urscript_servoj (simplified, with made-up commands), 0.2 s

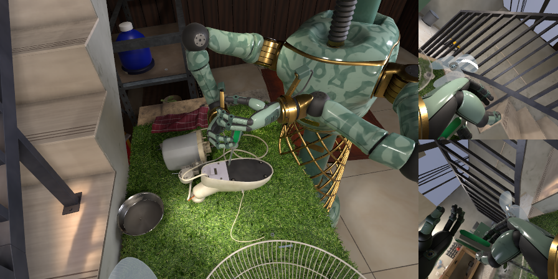R joints 125 29 -7 135 -69 93 85, 373 -106 305, 20 95 23, 98 -18 -7, 17, tips 13 21 104, 18 51 105, 4 50 105. L joints 87 21 96 128 3 64 7, 381 -118 403, 17 -97 14, -97 -14 18, 25, tips 13 -21 105, 18 -58 106, 4 -58 105. Torso joints 473. Camera 730 144 740, -52 -48 -71, -60 79 -10
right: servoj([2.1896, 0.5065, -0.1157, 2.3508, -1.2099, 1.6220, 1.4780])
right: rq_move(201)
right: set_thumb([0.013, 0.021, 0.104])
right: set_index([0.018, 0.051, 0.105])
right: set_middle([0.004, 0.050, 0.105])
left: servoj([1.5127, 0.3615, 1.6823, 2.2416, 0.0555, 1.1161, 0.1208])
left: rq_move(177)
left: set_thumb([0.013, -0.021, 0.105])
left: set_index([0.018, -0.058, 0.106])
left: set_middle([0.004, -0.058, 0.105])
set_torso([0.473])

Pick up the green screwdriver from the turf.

right: rq_move(249)
right: set_thumb([0.015, 0.035, 0.100])
right: set_index([0.017, 0.041, 0.102])
right: set_middle([0.004, 0.045, 0.103])
left: servoj([1.4469, 0.3161, 1.6239, 2.2159, -0.0548, 1.1303, 0.1360])
left: rq_move(178)
left: set_thumb([0.013, -0.020, 0.104])
left: set_index([0.018, -0.058, 0.105])
